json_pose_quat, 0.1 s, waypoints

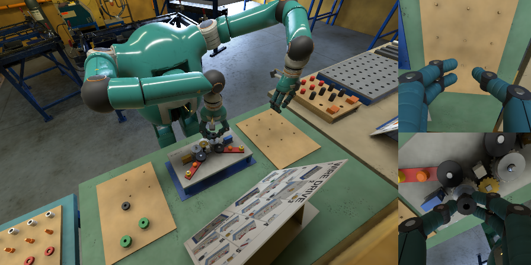R 401 38 120, -1 1 -100, -51 -86 0, 17, tips 0 -17 144, 12 17 146, -12 17 146. L 435 332 152, 0 1 -100, -5 100 1, 19, tips 0 19 145, 12 -18 147, -12 -18 147. Base. Camera 809 -193 650, -62 26 -74, 46 89 -7
{"right": {"position": [0.401, 0.038, 0.120], "rotation": [0.002, -0.965, 0.263, 0.006], "gripper": 0.017, "thumb": [0.000, -0.017, 0.144], "index": [0.012, 0.017, 0.146], "middle": [-0.012, 0.017, 0.146]}, "left": {"position": [0.435, 0.332, 0.152], "rotation": [0.001, -0.027, 1.000, 0.003], "gripper": 0.019, "thumb": [0.000, 0.019, 0.145], "index": [0.012, -0.018, 0.147], "middle": [-0.012, -0.018, 0.147]}, "base": [0.000, 0.000, 0.000]}

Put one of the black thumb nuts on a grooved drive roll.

{"right": {"position": [0.401, 0.038, 0.119], "rotation": [0.003, -0.964, 0.265, 0.007], "gripper": 0.003, "thumb": [0.000, 0.008, 0.132], "index": [0.012, -0.004, 0.137], "middle": [-0.012, -0.004, 0.137]}, "left": {"position": [0.435, 0.332, 0.151], "thumb": [0.000, 0.017, 0.145], "index": [0.012, -0.017, 0.147], "middle": [-0.012, -0.017, 0.147]}, "base": [-0.001, 0.000, 0.000]}
